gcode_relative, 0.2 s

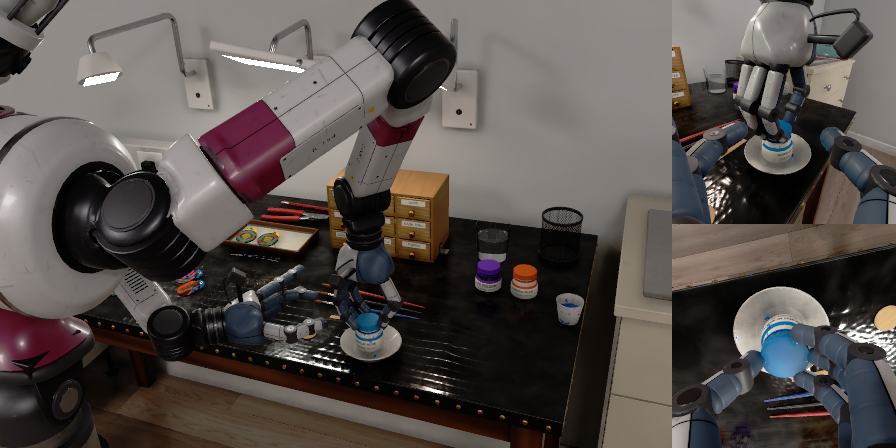R 451 -333 74, 0 0 -100, 11 99 0, 37, tips 0 -26 144, 23 15 146, 0 28 146, -23 15 146. L 392 -257 111, 57 -82 0, -82 -57 0, 64, tips 0 42 145, 23 -98 133, 0 -40 147, -23 -101 131. Camera -447 -709 757, 80 38 -46, 39 -92 -7

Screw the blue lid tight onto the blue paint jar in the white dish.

T1 G91 G1 X0.5 Y0.2 Z-6.1 A0.0 B0.0 C0.0 S22.1
T2 G91 G1 X0.0 Y0.0 Z0.0 A0.0 B0.0 C0.0 S64.6
